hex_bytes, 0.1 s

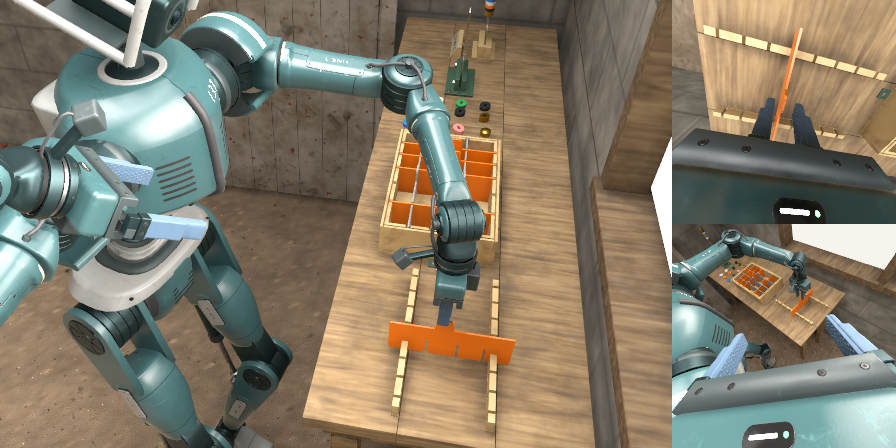R -188 490 576, 64 58 50, 62 -1 -78, 110. L 189 905 770, 0 100 0, 19 0 98, 26. Base. Camera 1031, 0 67 74, 100 0 0

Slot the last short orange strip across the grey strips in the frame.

8008008008008008000007E880385C800800800C36800800800
